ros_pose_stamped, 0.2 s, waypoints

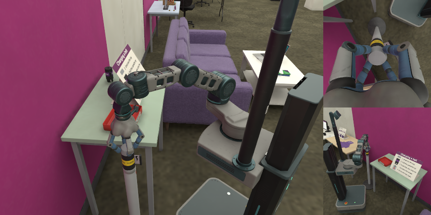R 320 451 157, 0 0 -100, -91 42 0, 49, tips 0 -34 156, 34 0 156, 0 34 156, -34 0 156. Base. Camera -269 854 833, 57 -59 -56, -72 -69 0
pose: {position: {x: 0.3202, y: 0.4508, z: 0.1565}, orientation: {x: 0.538, y: -0.843, z: -0.001, w: 0.002}}
gripper: {position: 0.0485}
thumb: {thumb_x: 0.0000, thumb_y: -0.0338, thumb_z: 0.1557}
index: {index_x: 0.0335, index_y: 0.0000, index_z: 0.1563}
middle: {middle_x: 0.0000, middle_y: 0.0338, middle_z: 0.1563}
ring: {ring_x: -0.0340, ring_y: 0.0000, ring_z: 0.1561}
base: {forward: 0.0000, left: 0.0000, turn_left: 0.000}

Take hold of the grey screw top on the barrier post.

pose: {position: {x: 0.3201, y: 0.4512, z: 0.1571}, orientation: {x: 0.739, y: -0.674, z: 0.001, w: 0.000}}
gripper: {position: 0.0335}
thumb: {thumb_x: 0.0000, thumb_y: -0.0193, thumb_z: 0.1502}
index: {index_x: 0.0100, index_y: 0.0000, index_z: 0.1453}
middle: {middle_x: 0.0000, middle_y: 0.0102, middle_z: 0.1453}
ring: {ring_x: -0.0105, ring_y: 0.0000, ring_z: 0.1452}
base: {forward: 0.0001, left: 0.0000, turn_left: 0.000}
